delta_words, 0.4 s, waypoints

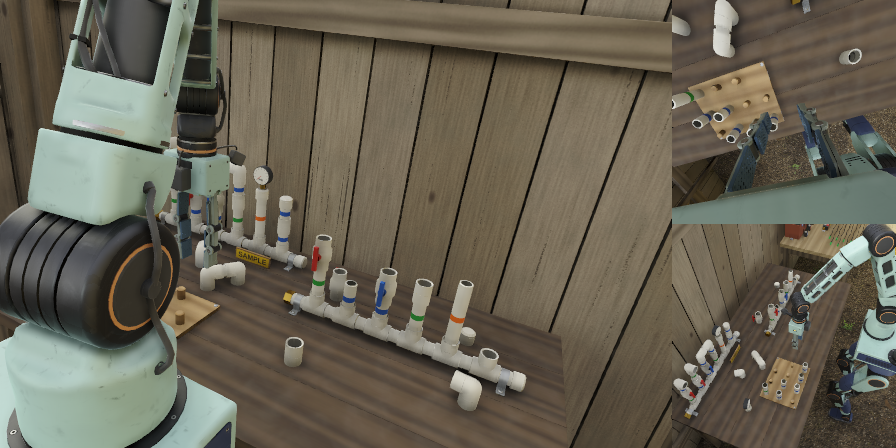R -210 372 716, 1 100 -1, 89 -1 -46, 48. Base. Camera 564, 5 37 93, 99 -12 0

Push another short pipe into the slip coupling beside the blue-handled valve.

R left 97 down 18 near 7 tipaway 0 B500500500
